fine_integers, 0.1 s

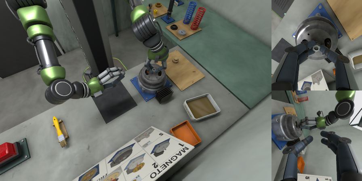R 572 -87 204, 4 100 4, 6 -4 100, 20, tips 0 -19 145, 12 18 147, -12 19 147. L 580 98 123, -2 -1 -100, 74 67 -2, 9, tips 0 15 145, 12 -12 145, -12 -11 145. Base. Camera 884 -219 665, -40 28 -87, 54 84 1
57177,-8653,20417,-1133,-21615,-22583,1991,0,-1860,14538,1151,1823,14654,-1152,1859,14695,58017,9842,12290,-12609,-28616,216,897,0,1481,14485,1152,-1168,14523,-1151,-1083,14510,0,0,0

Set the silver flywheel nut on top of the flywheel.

57180,-8663,20409,-1138,-21616,-22581,1954,0,-1887,14546,1151,1835,14649,-1151,1890,14714,58110,9749,12328,-20601,-23675,-28,0,0,581,14085,1151,-631,14345,-1152,-583,14310,-9,0,2
